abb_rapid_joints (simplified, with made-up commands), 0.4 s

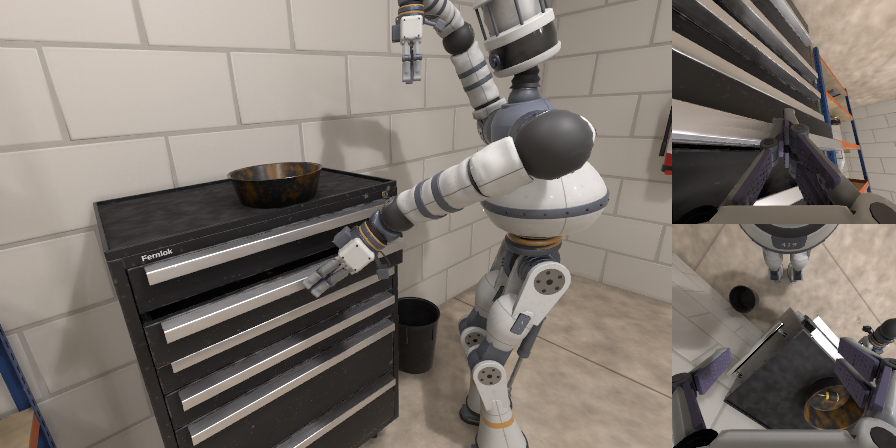R joints 163 3 66 62 -25 -108 56, 281 -13 1216, 0 0 -100, 0 100 0, 120. L joints 122 68 39 113 26 38 -93, 493 362 823, 76 5 -65, -6 100 1, 0. Torso joints 442. Camera 329 981 1174, 17 -93 -33, -99 -15 -7
T_ROB_R: MoveAbsJ [163.1,3.2,66.5,62.4,-24.9,-108.5,55.9], v10, fine, tool0;
T_ROB_R: g_MoveTo 120.0;
T_ROB_L: MoveAbsJ [121.7,68.4,38.8,113.1,25.9,38.1,-92.5], v10, fine, tool0;
T_ROB_L: g_MoveTo 0.0;
Set_torso [442.0];

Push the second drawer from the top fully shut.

T_ROB_R: MoveAbsJ [163.1,3.2,66.5,62.4,-24.8,-108.5,55.9], v10, fine, tool0;
T_ROB_L: MoveAbsJ [119.0,62.7,40.8,109.7,25.6,36.4,-89.3], v80, fine, tool0;
